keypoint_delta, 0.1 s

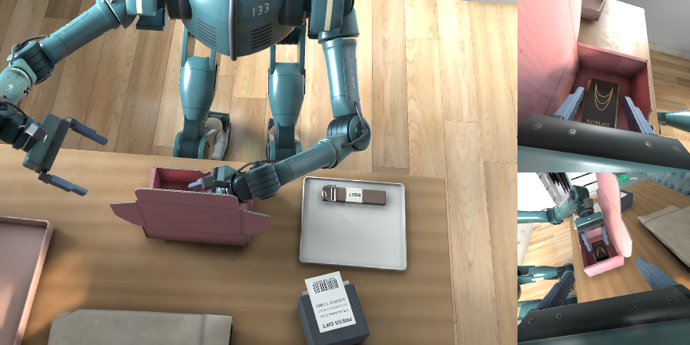R -338 1114 570, 80 57 -19, -24 0 -97, 110. L -140 1258 549, -75 66 6, 8 0 100, 70. Base. Camera 1315, 1 90 45, 100 -1 0

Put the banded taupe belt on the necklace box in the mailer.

R500500500 L517454502499500500500500500
